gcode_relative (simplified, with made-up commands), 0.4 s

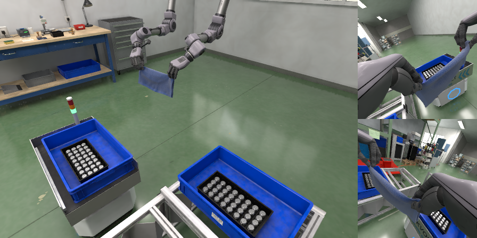R 577 -117 568, 7 36 -93, 92 34 20, 4, tips 16 38 125, 21 55 127, 5 59 124, -11 51 120, -29 52 109. L 578 121 569, 13 -36 -93, -92 31 -25, 0, tips 12 -39 124, 21 -53 126, 5 -56 125, -11 -47 120, -28 -49 110. Base. Camera 1531 812 1046, -69 -46 -56, -55 83 0

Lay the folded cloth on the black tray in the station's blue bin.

T1 G91 G1 X0.0 Y0.0 Z0.0 A0.0 B0.0 C0.0 S0.0
T2 G91 G1 X0.0 Y0.0 Z0.0 A0.0 B0.0 C0.0 S0.0
M100 (base) 11.1 13.9 1.1
